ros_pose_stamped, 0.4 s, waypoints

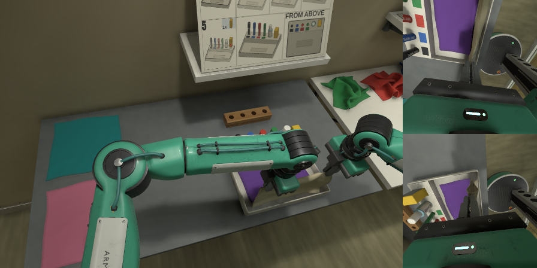R 414 -422 946, 0 0 -100, -100 0 0, 3. L 416 -215 947, 0 1 -100, -100 1 0, 3. Base. Camera 217 88 1601, 53 -20 -82, -27 -96 6
right_pose: {position: {x: 0.4144, y: -0.4223, z: 0.9464}, orientation: {x: -0.706, y: 0.709, z: 0.000, w: 0.001}}
right_gripper: {position: 0.0033}
left_pose: {position: {x: 0.4158, y: -0.2153, z: 0.9467}, orientation: {x: -0.704, y: 0.710, z: 0.003, w: 0.004}}
left_gripper: {position: 0.0033}
base: {forward: 0.0000, left: 0.0000, turn_left: 0.000}

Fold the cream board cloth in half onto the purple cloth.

right_pose: {position: {x: 0.4346, y: -0.4222, z: 0.9352}, orientation: {x: -0.706, y: 0.708, z: 0.001, w: 0.000}}
right_gripper: {position: 0.0046}
left_pose: {position: {x: 0.4369, y: -0.2149, z: 0.9352}, orientation: {x: -0.704, y: 0.710, z: 0.004, w: 0.003}}
left_gripper: {position: 0.0050}
base: {forward: 0.0001, left: 0.0000, turn_left: 0.000}
